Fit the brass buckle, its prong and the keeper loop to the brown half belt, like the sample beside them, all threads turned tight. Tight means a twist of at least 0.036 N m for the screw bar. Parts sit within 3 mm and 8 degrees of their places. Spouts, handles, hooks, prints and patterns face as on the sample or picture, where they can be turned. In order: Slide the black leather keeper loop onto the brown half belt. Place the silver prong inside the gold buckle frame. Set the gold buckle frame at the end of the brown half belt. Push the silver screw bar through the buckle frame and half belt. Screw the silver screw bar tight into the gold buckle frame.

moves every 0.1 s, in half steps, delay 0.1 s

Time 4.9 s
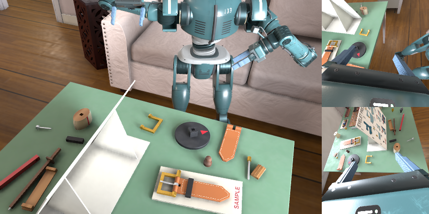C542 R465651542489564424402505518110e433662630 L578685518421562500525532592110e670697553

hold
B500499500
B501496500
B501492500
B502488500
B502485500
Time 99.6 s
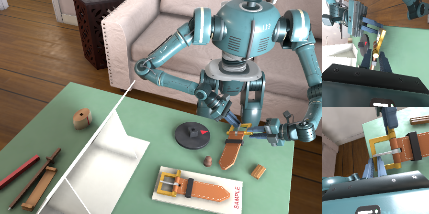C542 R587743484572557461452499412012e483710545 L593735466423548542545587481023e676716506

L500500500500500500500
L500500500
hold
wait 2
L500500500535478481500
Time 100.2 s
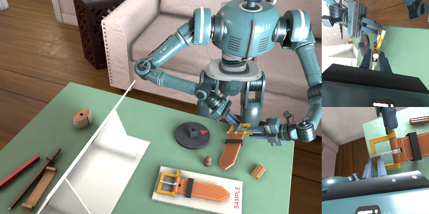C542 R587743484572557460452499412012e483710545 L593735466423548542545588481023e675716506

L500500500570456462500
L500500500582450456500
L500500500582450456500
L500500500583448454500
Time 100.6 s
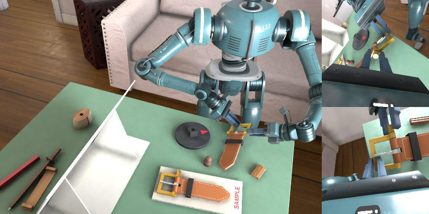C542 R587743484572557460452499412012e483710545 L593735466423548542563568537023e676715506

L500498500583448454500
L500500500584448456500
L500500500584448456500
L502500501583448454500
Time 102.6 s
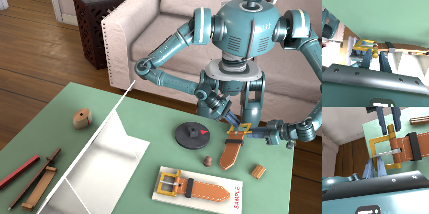C542 R587743484572557460452499412012e483710545 L593735466423548541454503411023e684702501

L500500500585448455500
L500500500585448455500
L500500500583448454500
L500500500583450454500
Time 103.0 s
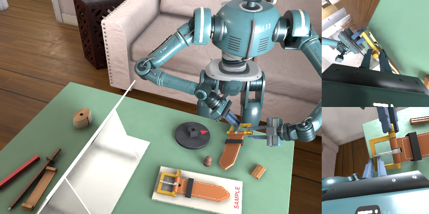C542 R587743484572557460452499412012e483710545 L593736466423548542501566425023e684698499

L500500500577452458500
L500500500548470475500
L502498501516490491500
hold
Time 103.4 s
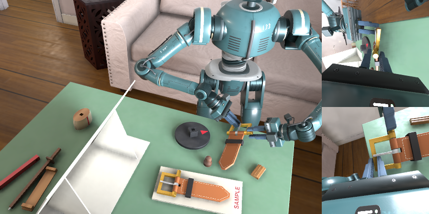C542 R587743484572557460452499412012e483710545 L593736466423548542536587465023e685694498

L499500502500500500477
hold
L500500500
hold
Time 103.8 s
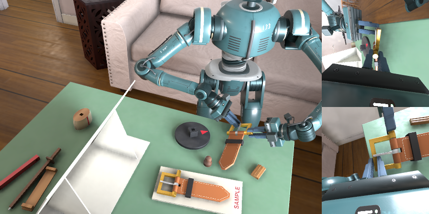C542 R587743484572557460452499412012e483710545 L593736466423548542536587466015e685694498

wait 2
L500500500465522519500
L500500500430544538500
L500500500418552544500
L500498500417552546500
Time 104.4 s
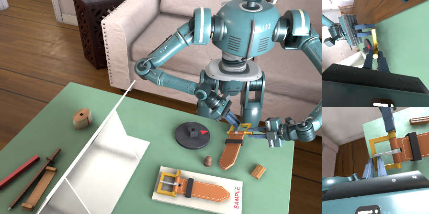C542 R587743484572557460452499412012e483710545 L593736466423548542517578440015e684696498

L500498500417552546500
L500500500417550546500
L500500500417550546500
L500500500417552546500
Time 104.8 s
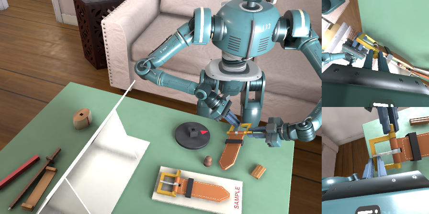C542 R587743484572557460452499412012e483710545 L593736466423549541467525409015e684700500

L500498500417552546500
L500498500417550546500
L500498500417550546500
L500498500419552547500
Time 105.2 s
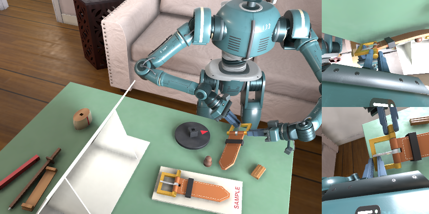C542 R587743484572557460452499412012e483710545 L593736466423549541438456435015e683704501

L500498500419552547500
L500500500417550546500
L500498500417550546500
L500498500417552546500
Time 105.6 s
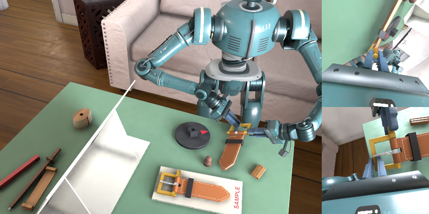C542 R587743484572557460452499412012e483710545 L593736466423548541448415502015e682707503

L501498498417552546500
L501498498419552547500
L500500500419552547500
L500498500417552546500
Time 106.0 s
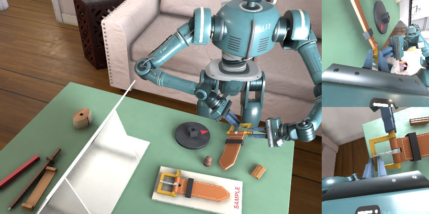C542 R587743484572557460452499412012e483710545 L593736466423548542491426567015e680710504

L500498500417552546500
L502498501419552547500
L502498501419552547500
L503498499419552547500
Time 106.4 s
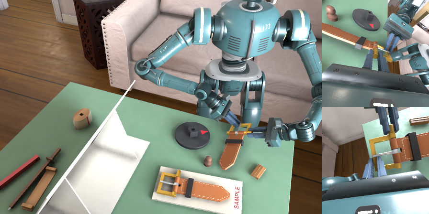C542 R587743484572557460452499412012e483710545 L593736466423548542539484591015e678712505

L500498500419552547500
L500500500417552546500
L500498500417552546500
L503498499417552546500
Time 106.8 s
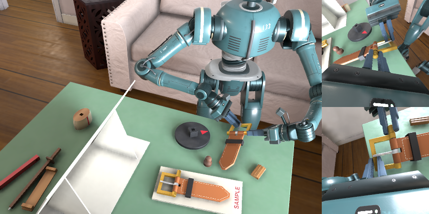C542 R587743484572557460452499412012e483710545 L593736466423548542564552557015e677714506

L503498499417552546500
L501500498423548542510
L501498498452530527509
hold
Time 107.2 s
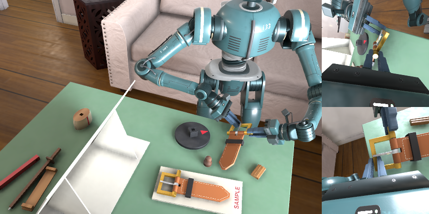C542 R587743484572557460452499412012e483710545 L593735466423549542549586490019e675716506

hold
hold
hold
L499502502535478481500
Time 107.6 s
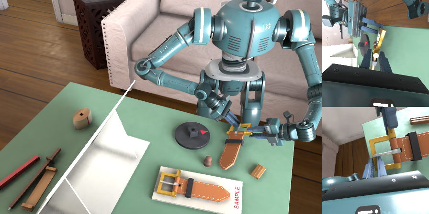C542 R587743484572557461452499412012e483710545 L593735466423548542545588481024e675716506

L499500502570458462500
L500500500582450456500
L500500500582448456500
L500500500582448456500
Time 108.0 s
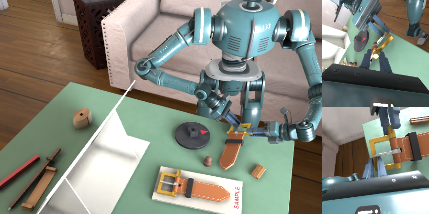C542 R587743484572557460452499412012e483710545 L593735466423548542562573529024e676715506

L502500501583448454500
L501500498585448455500
L500500500582448456500
L500500500582448456500
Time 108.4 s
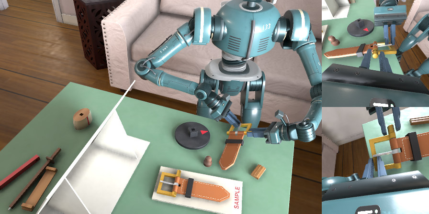C542 R587743484572557460452499412012e483710545 L593735466423548542554515583024e678713505

L500500500582450456500
L500498500584450456500
L500500500585448455500
L500500500583448454500
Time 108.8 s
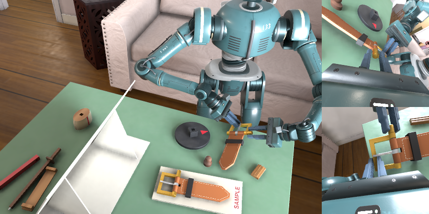C542 R587743484572557460452499412012e483710545 L593735466423547542514448584024e679711504

L500500500583448454500
L500500500583448454500
L500500500582450456500
L500498500582450456500
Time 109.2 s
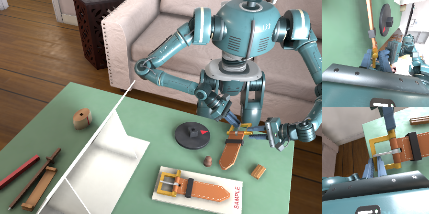C542 R587743484572557460452499412012e483710545 L593736466423548541464413533024e681708503

L500500500583448454500
L500500500583448454500
L500500500582448456500
L502500501582448456500
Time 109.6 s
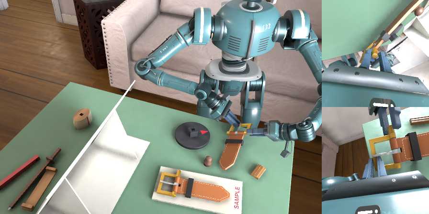C542 R587743484572557460452499412012e483710545 L593735466423548541437432461024e682705502

L500500500582448456500
L500500500585450455500
L500500500585450455500
L500500500583448454500e501490496
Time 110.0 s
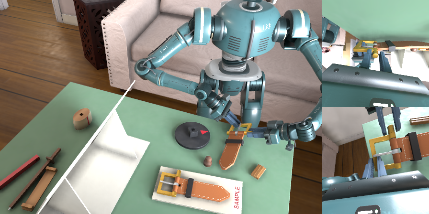C542 R587743484572557460452499412012e483710545 L593735466423548541450494414024e684701500

L499500502582448456500
L499500502582448456500
L500500500583450454500
L502500501583450454500
